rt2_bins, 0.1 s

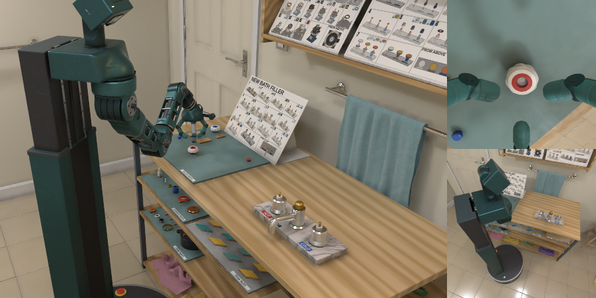R 146 528 77, 0 0 -100, -60 -80 0, 48, tips 0 -33 137, 28 16 137, -28 16 137. Base. Camera 735 -1223 899, -23 88 -42, 97 26 1

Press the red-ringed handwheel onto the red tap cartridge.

0 128 128 124 128 128 128 171 128 128 128 128 128 128 128 128 128 128 128 128
